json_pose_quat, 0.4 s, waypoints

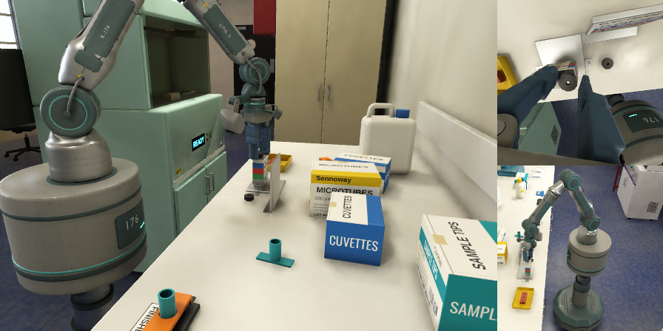R 464 220 119, 0 1 -100, -49 -87 -1, 38. Camera 626 -776 399, -17 94 -30, 98 18 -1
{"arm": {"position": [0.464, 0.220, 0.119], "rotation": [0.004, -0.967, 0.256, -0.001], "gripper": 0.038}}

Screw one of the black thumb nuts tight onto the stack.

{"arm": {"position": [0.475, 0.221, 0.119], "rotation": [0.001, -0.996, -0.085, -0.002], "gripper": 0.019}}
